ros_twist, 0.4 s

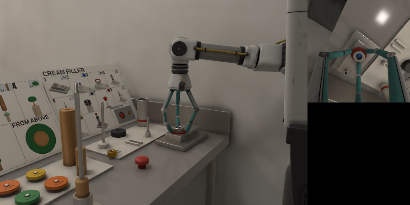R 483 -460 60, 0 0 -100, 100 9 0, 52, tips 0 -33 199, 28 16 199, -28 16 199. Base. Camera 1 391 371, 56 -80 -22, -82 -57 0

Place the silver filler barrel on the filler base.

twist: {linear: {x: 0.000, y: 0.001, z: 0.014}, angular: {x: 0.00, y: 0.00, z: 0.00}}
gripper: {position: 0.069}
thumb: {thumb_x: 0.000, thumb_y: -0.005, thumb_z: 0.000}
index: {index_x: 0.004, index_y: 0.002, index_z: 0.001}
middle: {middle_x: -0.005, middle_y: 0.004, middle_z: 0.001}
cmd_vel: {linear: {x: 0.000, y: 0.000}, angular: {z: 0.000}}
